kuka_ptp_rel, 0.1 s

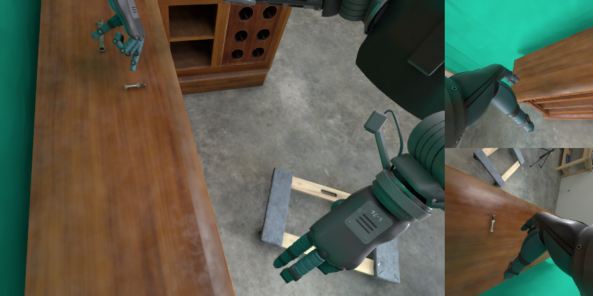R joints 67 54 -34 59 -96 97 48, 637 -518 1114, 64 -12 -76, -36 83 -43, 72, tips 15 -12 123, 15 106 124, 6 44 75, -10 40 66. L joints 91 30 -66 90 59 -93 52, 626 112 1217, 0 0 -100, -100 0 0, 96, tips 15 12 123, 23 -106 124, 6 -106 125, -10 -40 66. Torso joints 375. Base. Camera 827 66 1629, -40 -33 -85, -78 62 13

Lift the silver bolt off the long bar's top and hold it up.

R: PTP_REL {A1 0.10, A2 -0.43, A3 0.17, A4 -1.86, A5 0.47, A6 0.25, A7 5.54}
R: GRIP(71.7)
L: PTP_REL {A1 0.02, A2 -0.04, A3 0.00, A4 -0.08, A5 -0.01, A6 0.02, A7 -0.03}
